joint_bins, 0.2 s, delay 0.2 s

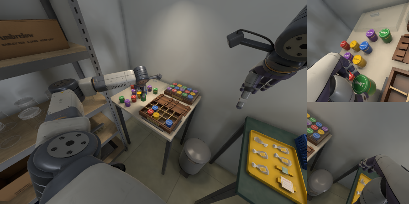R joints 117 21 -85 100 -99 93 -101, 519 -1 335, 0 0 -100, 100 0 0, 96, tips 15 -12 123, 21 106 124, 4 106 125, -13 107 122, -28 104 102. L joints 67 78 -66 110 49 -90 84, 514 482 120, 0 1 -100, -59 -81 0, 23, tips 15 -20 124, 15 -72 126, 7 -45 63, -10 -42 56, -22 -42 51. Torso joints 643. Base. Camera 115 54 544, 58 49 -65, 64 -77 0

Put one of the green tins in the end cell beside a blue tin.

128 128 128 128 128 128 128 255 128 128 128 128 128 128 128 128 128 128 128 128 128 128 128 125 124 126 132 123 128 130 20 128 128 128 128 128 128 128 128 128 128 128 128 128 128 128 128 128 128 128
